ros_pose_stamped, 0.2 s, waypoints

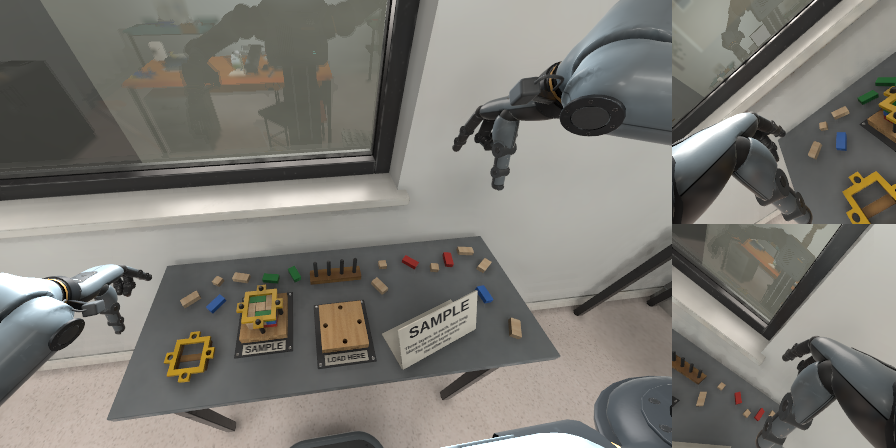R 483 -310 1266, 0 0 -100, 100 0 0, 71, tips 17 -13 122, 29 105 124, 6 44 75, -13 40 67. L 452 393 998, 0 -1 -100, -100 1 0, 81, tips 17 13 122, 29 -106 124, 6 -64 112, -15 -71 117. Base. Camera 130 -11 1516, 68 -9 -72, -13 -99 0
right_pose: {position: {x: 0.4834, y: -0.3101, z: 1.2656}, orientation: {x: -0.708, y: -0.707, z: 0.000, w: 0.001}}
right_gripper: {position: 0.0708}
right_thumb: {thumb_x: 0.0168, thumb_y: -0.0130, thumb_z: 0.1218}
right_index: {index_x: 0.0290, index_y: 0.1049, index_z: 0.1235}
right_middle: {middle_x: 0.0056, middle_y: 0.0439, middle_z: 0.0751}
right_ring: {ring_x: -0.0131, ring_y: 0.0405, ring_z: 0.0667}
left_pose: {position: {x: 0.4525, y: 0.3933, z: 0.9983}, orientation: {x: 0.705, y: -0.709, z: 0.004, w: 0.000}}
left_gripper: {position: 0.0808}
left_thumb: {thumb_x: 0.0169, thumb_y: 0.0127, thumb_z: 0.1219}
left_index: {index_x: 0.0290, index_y: -0.1055, index_z: 0.1236}
left_middle: {middle_x: 0.0056, middle_y: -0.0637, middle_z: 0.1123}
left_ring: {ring_x: -0.0148, ring_y: -0.0707, ring_z: 0.1171}
base: {forward: 0.0000, left: 0.0000, turn_left: 0.000}

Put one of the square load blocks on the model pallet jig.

right_gripper: {position: 0.0707}
right_thumb: {thumb_x: 0.0168, thumb_y: -0.0127, thumb_z: 0.1219}
right_index: {index_x: 0.0291, index_y: 0.1050, index_z: 0.1235}
right_middle: {middle_x: 0.0056, middle_y: 0.0442, middle_z: 0.0745}
right_ring: {ring_x: -0.0130, ring_y: 0.0401, ring_z: 0.0664}
left_gripper: {position: 0.0715}
left_thumb: {thumb_x: 0.0168, thumb_y: 0.0126, thumb_z: 0.1220}
left_index: {index_x: 0.0291, index_y: -0.1050, index_z: 0.1235}
left_middle: {middle_x: 0.0056, middle_y: -0.0437, middle_z: 0.0783}
left_ring: {ring_x: -0.0128, ring_y: -0.0397, ring_z: 0.0671}
